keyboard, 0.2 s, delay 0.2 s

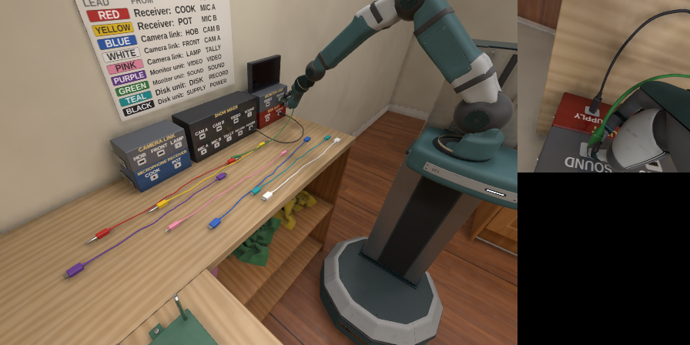R 115 424 1101, -49 25 84, -10 94 -34, 0, tips 15 41 124, 16 62 125, 7 45 63. Base. Camera 540, 0 62 79, 100 0 0

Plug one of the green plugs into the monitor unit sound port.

> a3 f1 w2
